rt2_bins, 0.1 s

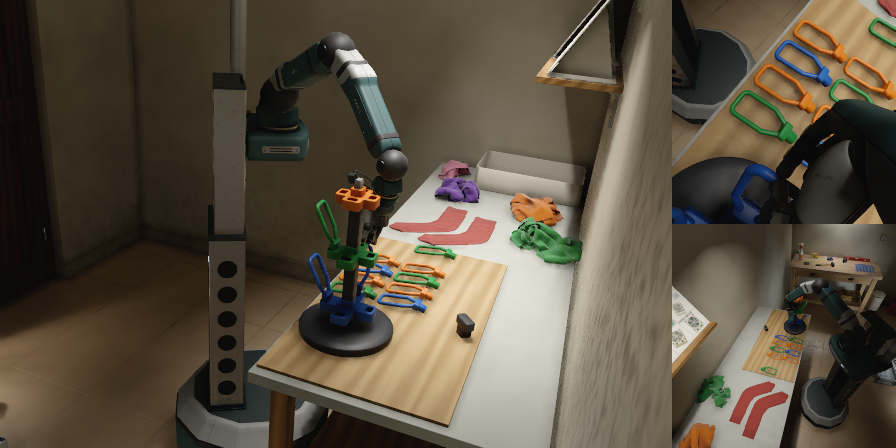R 233 -505 1044, -43 -34 -84, 45 72 -52, 0, tips 18 34 107, 19 53 109, 7 45 63. Base. Camera -153 -1931 1727, 20 90 -39, 98 -18 7

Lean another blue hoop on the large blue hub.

0 129 125 126 128 128 128 255 128 128 128 128 128 128 128 128 128 128 128 128
